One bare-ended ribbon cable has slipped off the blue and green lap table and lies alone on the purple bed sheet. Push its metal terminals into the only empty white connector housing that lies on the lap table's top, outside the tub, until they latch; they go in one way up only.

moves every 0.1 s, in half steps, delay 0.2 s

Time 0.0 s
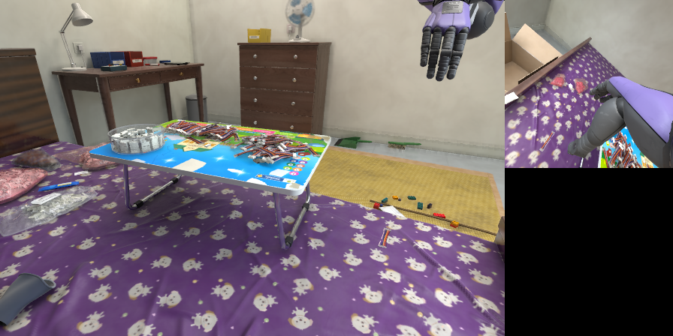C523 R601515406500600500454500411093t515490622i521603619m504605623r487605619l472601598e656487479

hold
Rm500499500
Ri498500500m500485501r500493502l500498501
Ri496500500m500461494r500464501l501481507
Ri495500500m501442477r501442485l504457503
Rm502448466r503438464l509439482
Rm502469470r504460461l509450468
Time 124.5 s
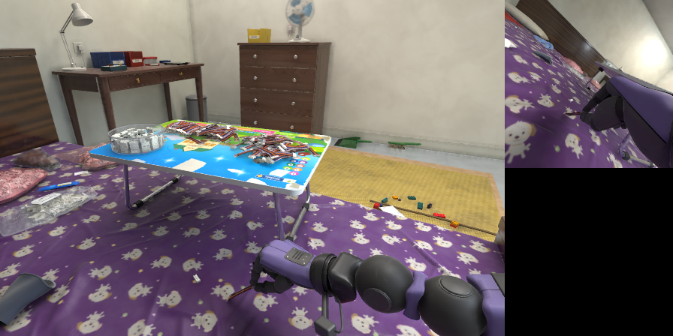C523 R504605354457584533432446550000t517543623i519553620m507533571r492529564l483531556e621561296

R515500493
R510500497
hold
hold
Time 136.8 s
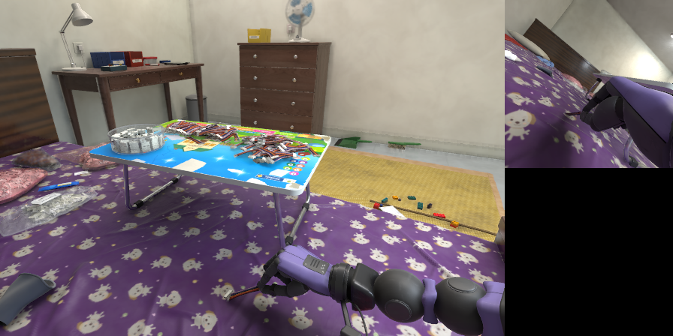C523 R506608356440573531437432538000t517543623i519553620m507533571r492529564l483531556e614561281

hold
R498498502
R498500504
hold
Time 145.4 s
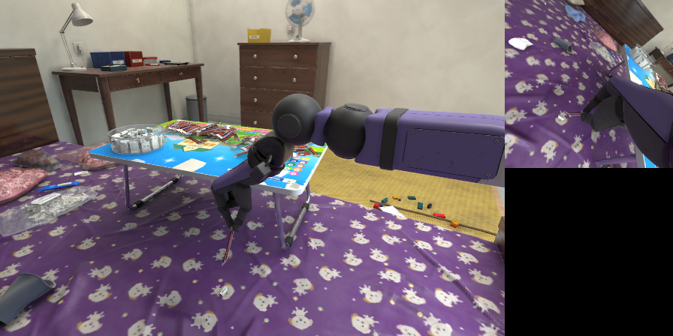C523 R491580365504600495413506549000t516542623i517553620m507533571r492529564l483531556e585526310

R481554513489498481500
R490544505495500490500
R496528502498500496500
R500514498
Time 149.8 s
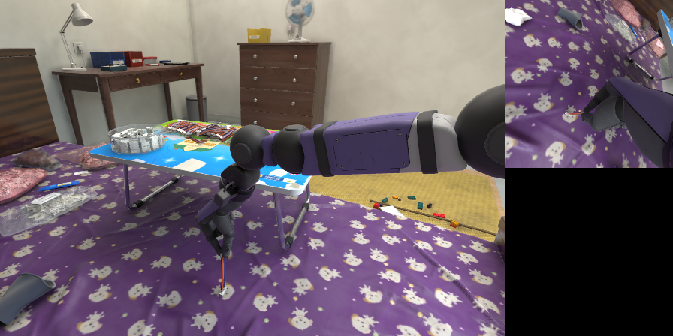C523 R485598368520597484417526549000t515543623i517554620m506533571r492529564l483531556e567522322

R502500504498500502500
hold
hold
hold
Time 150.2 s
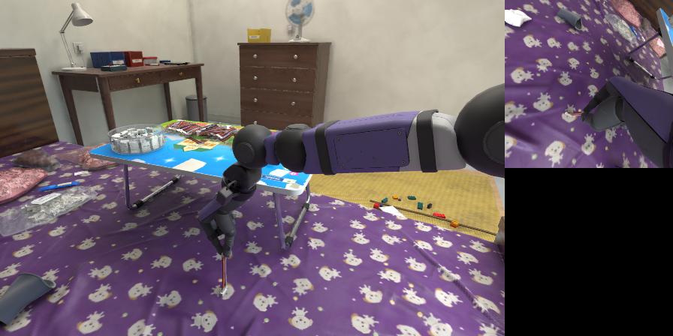C523 R486598369520597483416526549000t515543623i517554620m506533571r492529564l483531556e568522322

R498500498504500498500
R494500494506500494500
R493500487508500495500
R493500489510500495500
R495502490510500495500
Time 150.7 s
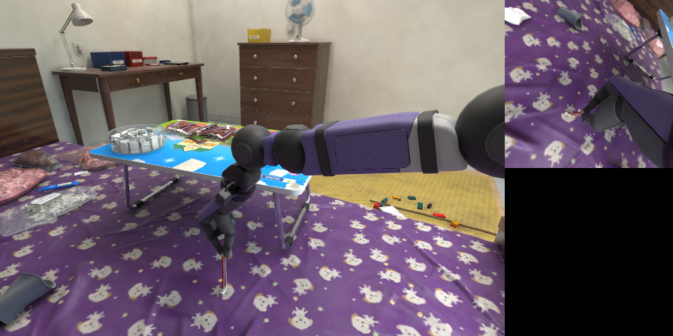C523 R486598369521597485417526549000t515543623i517554620m506533571r492529564l483531556e567522322

R495502488511500493500
R495502490511500493500
R495502490510500495500
R496502494506500496500
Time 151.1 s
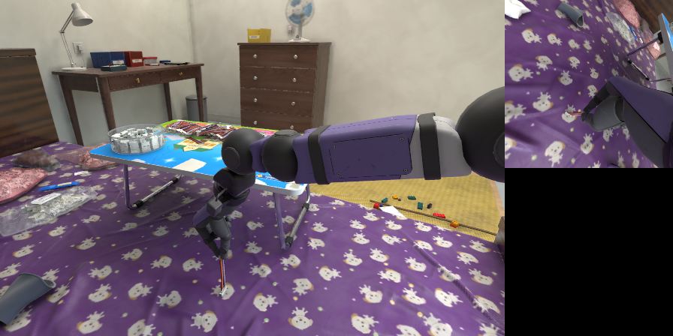C523 R484598367525597492418525551000t515543623i517554620m506533571r492529564l483531556e566522319

hold
hold
R502502500
hold
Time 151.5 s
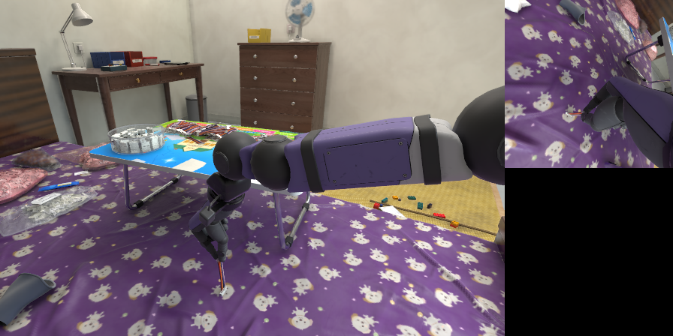C523 R484598366528596497419525552000t515543623i517554620m506533571r492529564l483531556e564522318

R502504500
hold
R500504498
R500504498
R500506498
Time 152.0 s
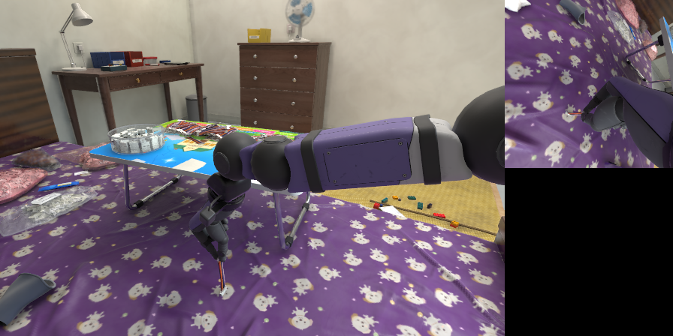C523 R484598366528596497419525552000t515543623i517554620m506533571r492529564l483531556e564522318

R502506500
hold
hold
hold
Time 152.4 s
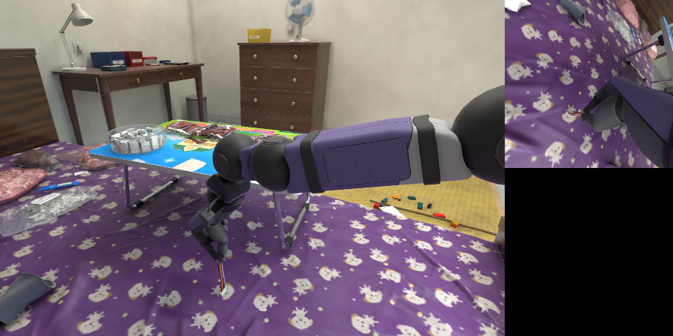C523 R483599366527596497419525552000t515543623i517554620m506533571r492529564l483531556e564521318

R502506498
hold
R504506498
R504506498
R504508498t505524488
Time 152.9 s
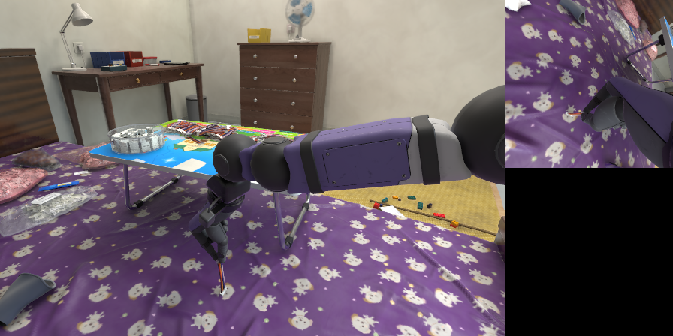C523 R484599366527596497419525552000t515543623i517554620m506533571r492529564l483531556e564521318

hold
R504508498
hold
hold
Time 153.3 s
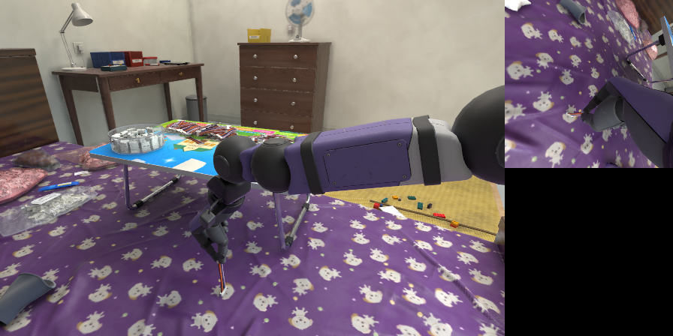C523 R484599366527596497419525552000t515543623i517553620m506533571r492529564l483531556e564521318

R506510498
hold
R506512498
hold
R508514497
R510514497
hold
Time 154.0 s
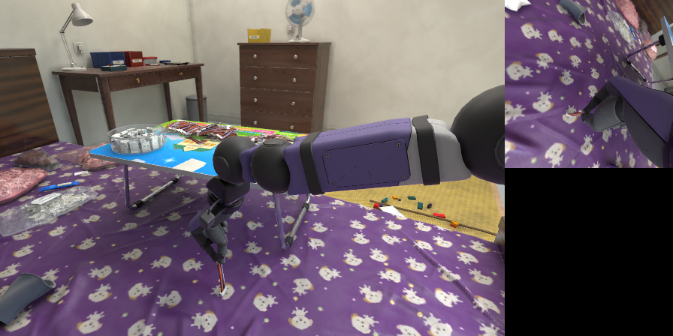C523 R483600366527596497418525552000t515543623i517553620m506533571r492529564l483531556e564521318

hold
R510510499
R508508499
R506504500
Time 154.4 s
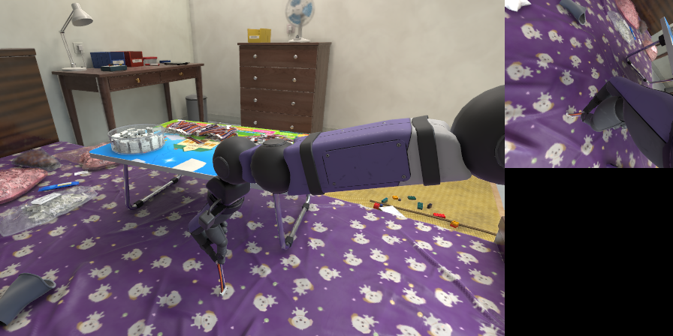C523 R483600365527596497418525552000t515543623i517553620m506533571r492529564l483531556e564521318

R504502500
R504500500
R502496500
R500492500
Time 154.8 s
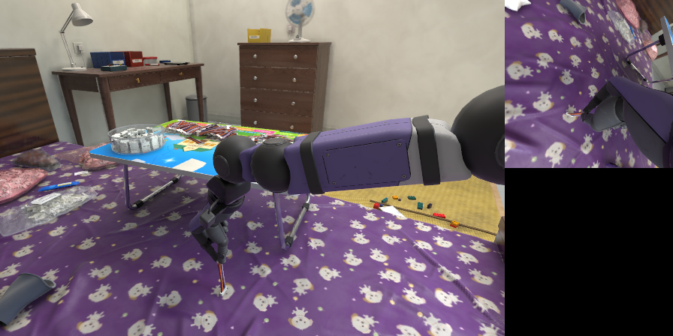C523 R484599366527596497419525552000t515543623i517553620m506533571r492529564l483531556e564522318

R498488500
R498484500
R500480500
R500480500
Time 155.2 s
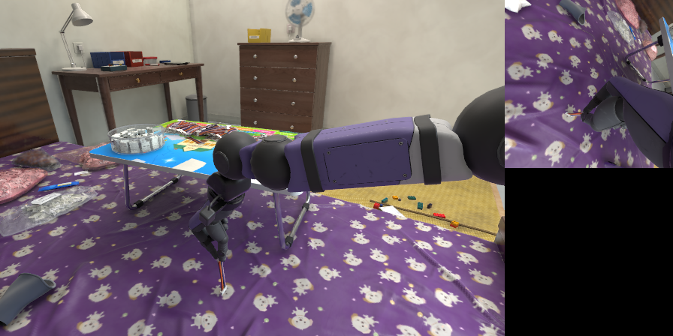C523 R484598366528596497419525552000t515543623i517553620m506533571r492529564l483531556e564522318

R500480500
hold
hold
hold
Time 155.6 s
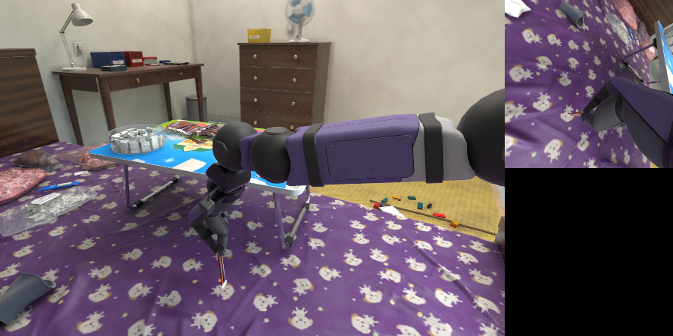C523 R484594365528596497419525552000t515543623i517553620m506533571r492529564l483531556e565522317

hold
R502482498502502502500
R504460496506502506500
R507436492509504513500
R509422491511506515500
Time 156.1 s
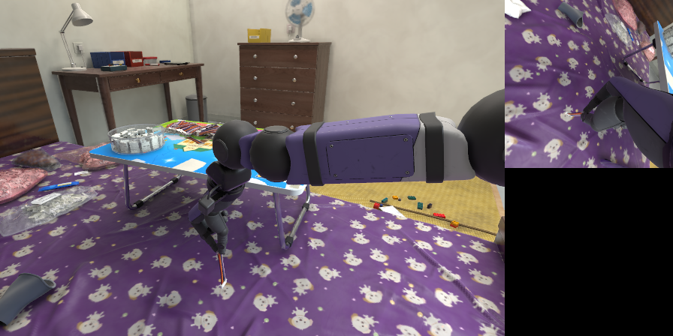C523 R484592366527596497419525553000t515543623i517553620m506533571r492529564l483531556e566522317

R509412493513508517500
R506410496513508517500
R506410500515508519500
R506410504515508519500
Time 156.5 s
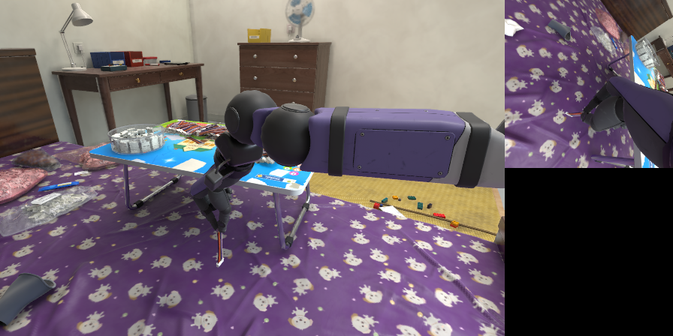C523 R485577364517598503419512557000t515543623i517553620m506533571r492529564l483531556e572524312

R505412508515508519500
R503414514515508519500
R500416520516510521500
R500418528518510521500
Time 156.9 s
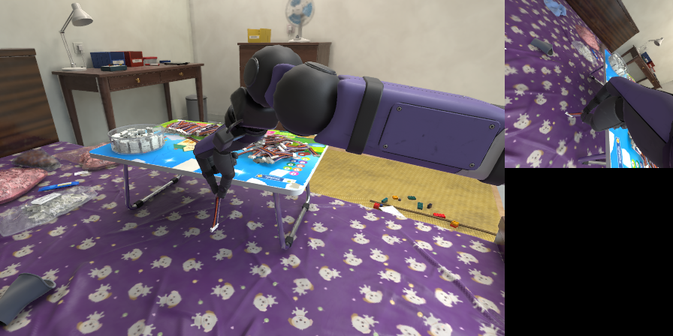C523 R486559365504599513422495562000t515543623i517553620m506533571r492529564l483531556e575525310

R499424536518510523500
R496430546518510523500
R496442556518510523500
R491450565518510523500
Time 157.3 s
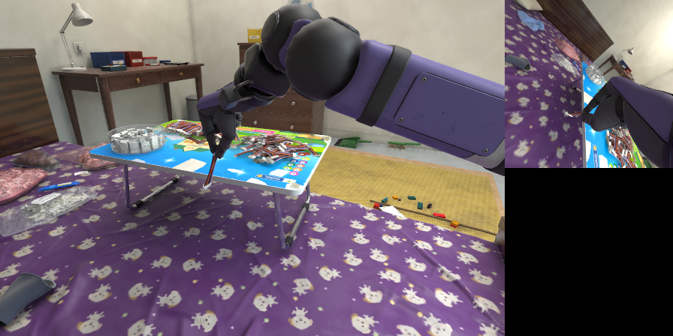C523 R485542371489596525428475565000t515543623i517553620m506533571r492529564l483531556e576525309

R488466575516510523500
R488478581514508521500
R485492585515508519500
R485504587513508517500
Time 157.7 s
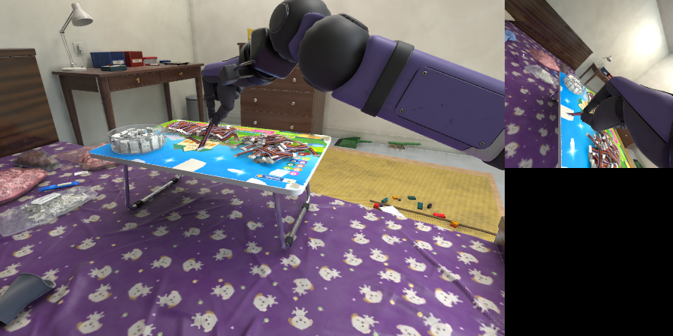C523 R483531385476590537439457566000t515543623i517553620m506533571r492529564l483531556e577525311

R485520585511506515500
R488530583509504513500
R490540579507504511500
R490546575505502508500
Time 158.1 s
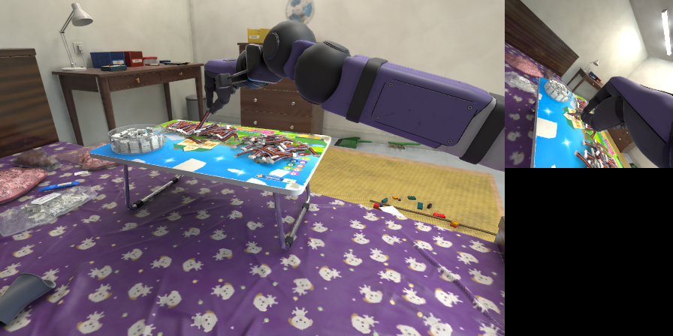C523 R480531402468583546448444565000t515543623i517553620m506533571r492529564l483531556e576524315

R490554571506502506500
R493558566
R496546546
R498528526
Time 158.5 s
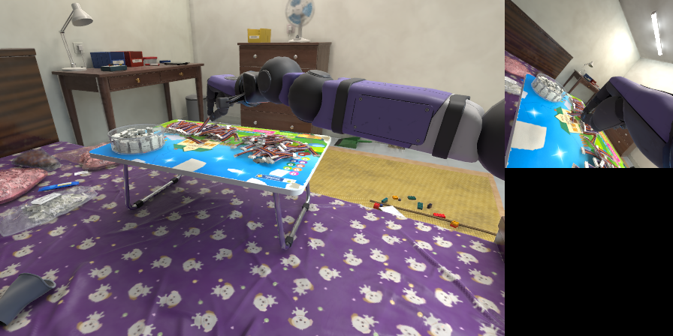C523 R477540418464579550453439563000t515543623i517553620m506533571r492529564l483531556e572523321

R501514510
hold
hold
hold
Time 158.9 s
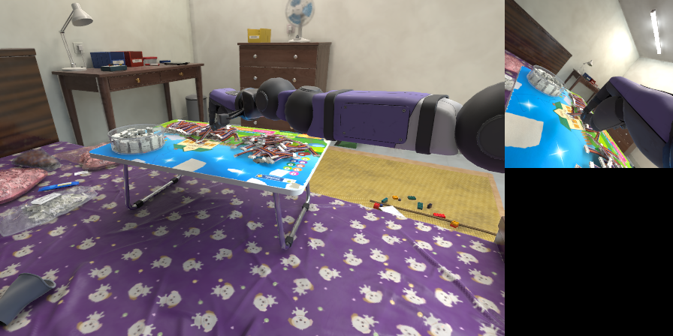C523 R477547425464578550453438563000t515543623i517553620m506533571r492529564l483531556e569522325

R502512502t506524488i503483493
R504522506
R503526508
R502520504
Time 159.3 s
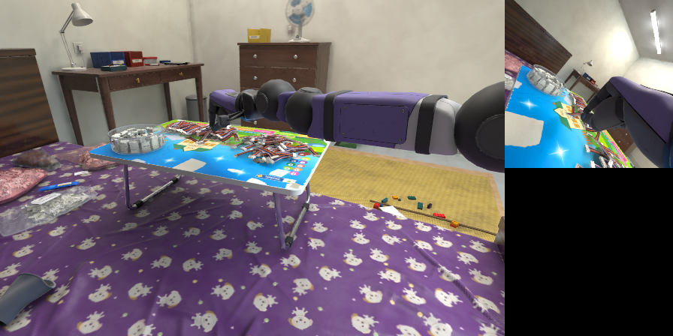C523 R477548425464579550453438563000t516543623i517553620m506533571r492529564l483531556e569522325

R500516500
R500510500
R500506500
hold
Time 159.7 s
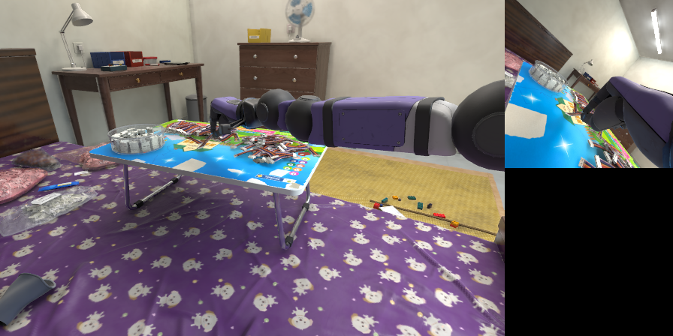C523 R477552426464578550453438563000t516543623i517553620m506533571r492529564l483531556e569521326

hold
Rt504519491i502487495r499500499
Rt501507498i500495499m500500499r500500499
Rt500499500i500501500m500500501r501500500
Rt500498500i500502501m501500500r501500500
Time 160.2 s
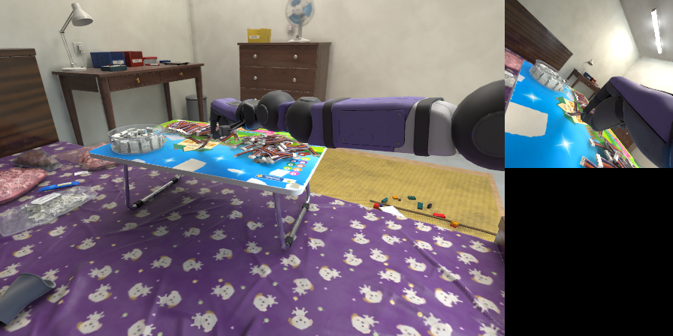C523 R477553426464578550453438563000t516543623i517554620m506533571r492529564l483531556e569521326

Rt501497500i500503501m500500499r500500499
Rt501497499i500504501m500500499r499500500
Rt500491499i499509502m500500506r499500504l499500506
Rt499493499i498506501m500502508r499501510l500499507
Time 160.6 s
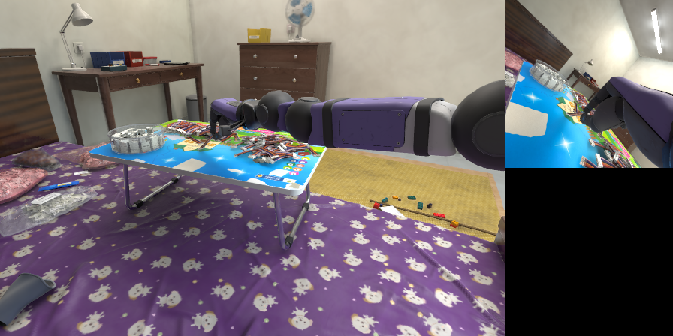C523 R477553426464578550453438563000t515540623i517556621m507534571r493529564l484531556e569521326

Ri499504501m500502509l499500506
Rm500502508r499501504l499501508
Rm500501507r499502505l499502507
Rm500501506l500501506
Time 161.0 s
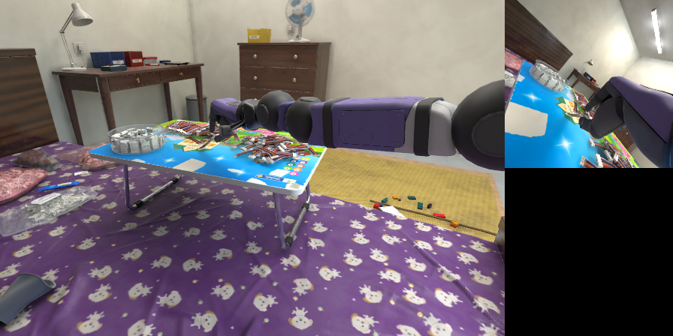C523 R477553426464578550453438563002t515532622i516563622m507535578r492530572l483531562e569521326

R500502500l500501502
R502504500r500500501l500500502
R502508498
R504512496
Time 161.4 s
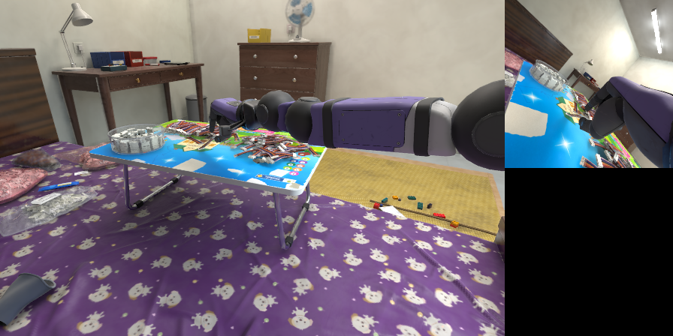C523 R477553426464578550453438563003t515532622i516563622m507536586r491531577l482532569e569521326

R504516494
R507520492
R506522494
R504524494
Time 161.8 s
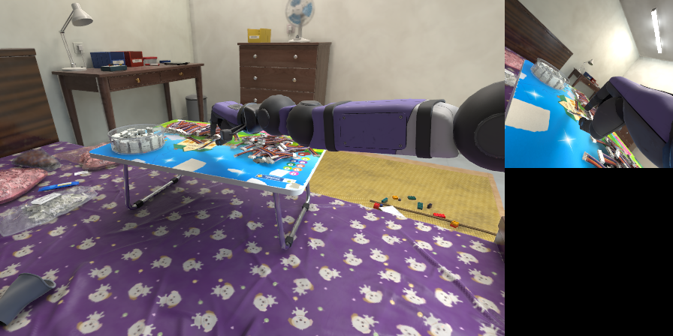C523 R478555425464578551453438563003t515532622i516563622m507536586r491531578l482532570e570522325

R502522496
R502520498
R502516498
R500510500
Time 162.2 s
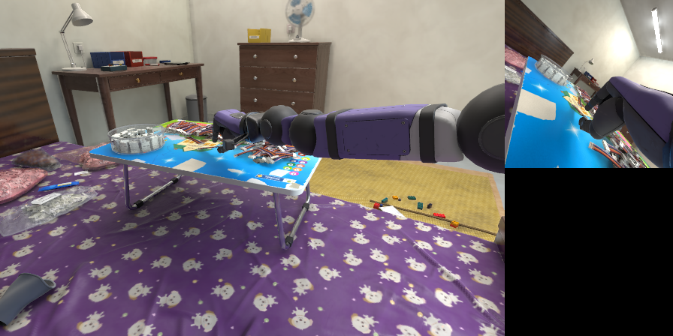C523 R479560424464578550453438563003t515532622i516563622m507536586r491531578l482532570e570522325

R500506500
hold
hold
hold
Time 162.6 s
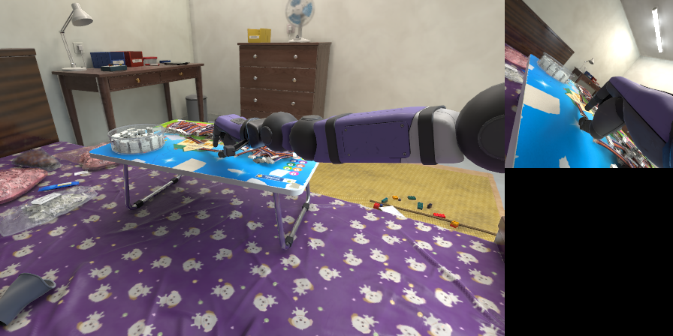C523 R479562424464578550453438563003t515532622i516563622m507536586r491531578l482532570e570522325

R498500502494500496500t500498500i499502500
R496498506489500489500t500496500i499504501
R493496508485500487500t500496500
R494496506483500485500t500497500i500503500
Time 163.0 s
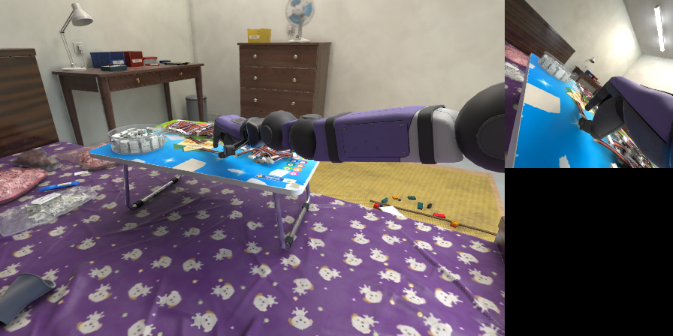C523 R479562424466580548452441565004t515531622i515564622m507536586r491531578l482532570e570522325

R498500504481500483500t500496500i500504500
R496498504481500483500t500497500i500503500
R498500504481500483500t500496500i500504500
R498500502481500483500i500502500
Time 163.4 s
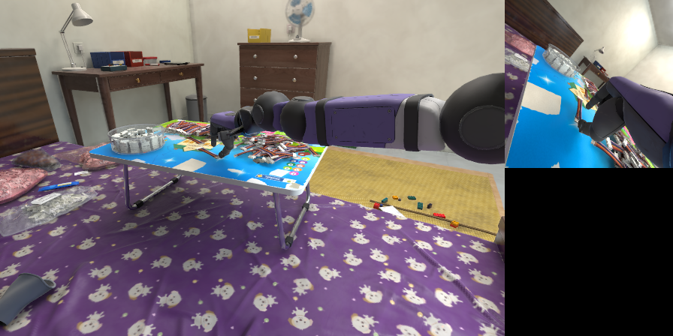C523 R479562425475589538446454571011t515527622i515569623m507536586r491531578l482532570e567520328

R500502502481500483500t500495500i500504500
R498502502483500485500
R498502502487500489500t500495500i500505500
R498500502491500491500
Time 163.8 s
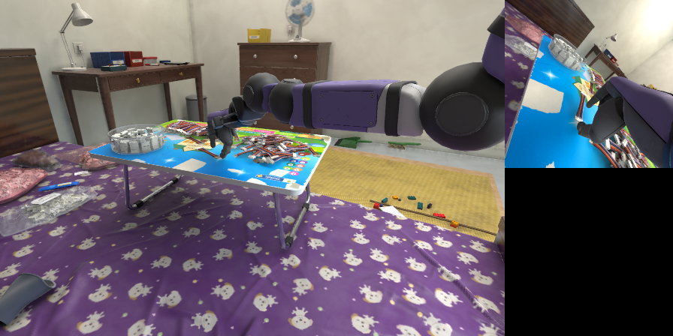C523 R479563425486595526442470576017t515522622i515572623m507536587r491531578l482532570e562518332

hold
R500500500498500498500
hold
hold
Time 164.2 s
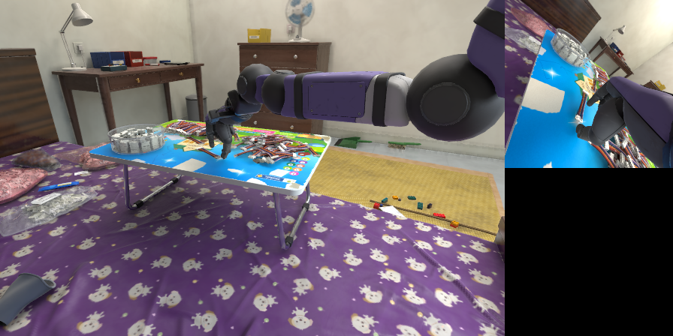C523 R478563425491597521440478577022t515519622i515576623m507536587r491531578l482532570e559516335

R500488502
R500474500t501496500i500504500
R502454498502500502500t501488500i500512499
R502440494504500502500t500480500i500519498
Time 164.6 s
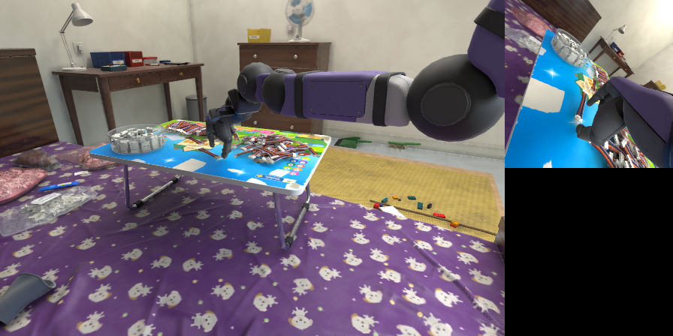C523 R479562425491597521440478577023t515519622i515576623m507536587r491531578l482532570e559516335

R509424487506500504500t500475500i501523496
R516414477508500507500
R523412468510500507500i500509497
R525418464510498507500
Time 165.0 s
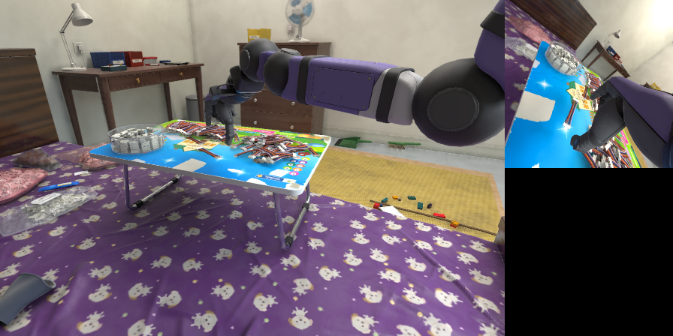C523 R480548423489596524441474576056t515496623i516598620m507536587r491531578l482532570e561517333

R521432467508498505500
R518450477504500502500
R509474487502500502500
hold
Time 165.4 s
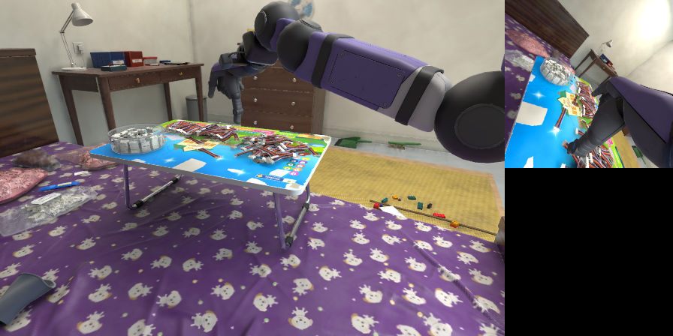C523 R484533417484594530442467574065t515490622i515603619m507536587r491531578l482532570e565520328

hold
hold
R500500500
hold
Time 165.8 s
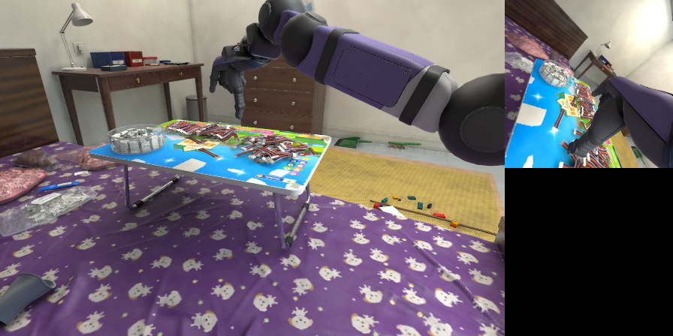C523 R485530416484594530442466574065t515490622i515603619m507536587r491531578l482532570e565520327

hold
hold
hold
hold
